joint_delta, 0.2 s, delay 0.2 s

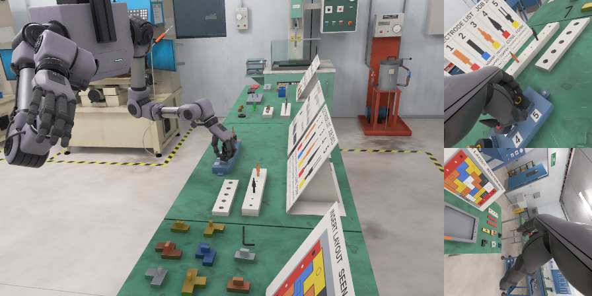R joints 25 32 122 -7 -104 -1, 482 -506 443, 3 -58 -82, 96 -23 19, 96, tips 15 -12 123, 26 105 124, 5 106 125, -16 106 122, -40 102 103. L joints -21 6 117 4 -60 4, 363 294 66, -1 -1 -100, -100 -1 1, 34, tips 15 -23 124, 23 -73 125, 5 -72 125, -11 -40 59, -27 -38 54. Torso joints 613. Base. Camera 1120 -871 666, -51 78 -38, 85 53 -6

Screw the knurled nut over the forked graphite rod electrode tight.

R500498501498499499500 L512400467276498706492t500496500i500503500m500505500r500500508l500501506 B500500500
